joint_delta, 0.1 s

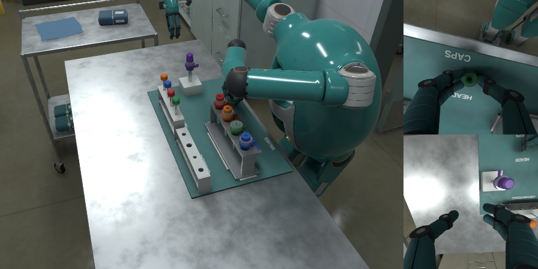R joints 102 102 -75 100 -72 98 113, 409 -446 242, 0 0 -100, 0 100 0, 44, tips 0 -31 145, 12 30 147, -12 31 147. L joints 106 -3 -82 91 -94 82 -143, 229 -201 25, 1 0 -100, -19 98 0, 21, tips 0 19 145, 12 -19 146, -12 -19 146. Torso joints 464. Base. Camera 743 970 945, -23 -72 -65, -95 31 0

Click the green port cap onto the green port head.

R500500500500500500501501t500499500i500501500m500500500 L523539534540528525507485t500491497i500508497m500507498 B500500500
